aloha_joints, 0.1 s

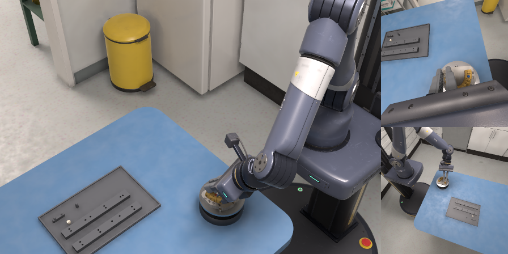R joints -21 32 100 -46 64 -56, 468 -2 99, 15 -64 -76, -97 -23 0, 9. Torso joints 513. Base. Camera 985 540 1061, -45 -54 -72, -77 64 0
[-0.358, 0.555, 1.741, -0.811, 1.112, -0.970, 0.08, 0.513, 0.000, 0.000, 0.000]

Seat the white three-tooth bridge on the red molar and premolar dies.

[-0.361, 0.566, 1.742, -0.814, 1.105, -0.959, 0.06, 0.513, 0.000, 0.000, 0.000]
